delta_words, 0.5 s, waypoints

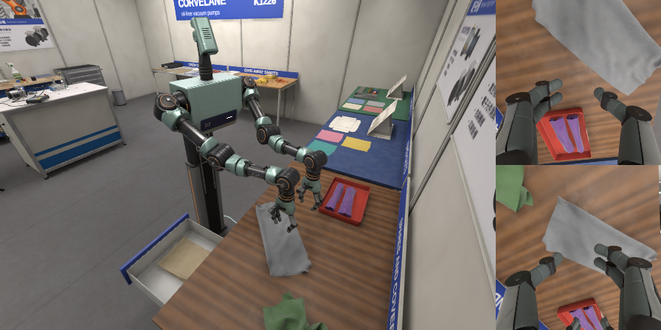R 137 712 636, 0 100 0, -61 0 79, 47, tips 0 -32 146, 12 31 146, -12 31 147. L 267 710 761, 0 100 0, -69 0 72, 47, tips 0 32 146, 12 -31 147, -12 -32 147. Base. Camera 1716, -1 55 84, 100 2 0

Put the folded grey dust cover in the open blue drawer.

R right 1 away 1 tipaway 0t500500500i500500500m500500500 L right 1 away 1 tipaway 0 open 1t500500500i500500500m500500500 B483650356
